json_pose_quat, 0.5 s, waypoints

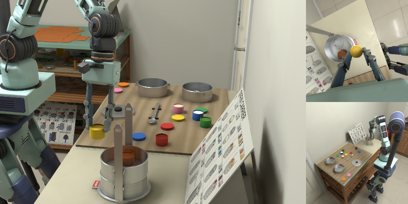R 418 -326 1034, -4 -19 -98, -99 12 1, 43. Base. Camera 748 -1457 1552, -14 92 -36, 99 16 2
{"arm": {"position": [0.418, -0.326, 1.034], "rotation": [0.077, 0.659, -0.745, 0.060], "gripper": 0.043}, "base": [0.000, 0.000, 0.000]}

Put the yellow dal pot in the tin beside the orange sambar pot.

{"arm": {"position": [0.505, -0.393, 1.010], "rotation": [0.078, 0.654, -0.750, 0.063], "gripper": 0.037}}
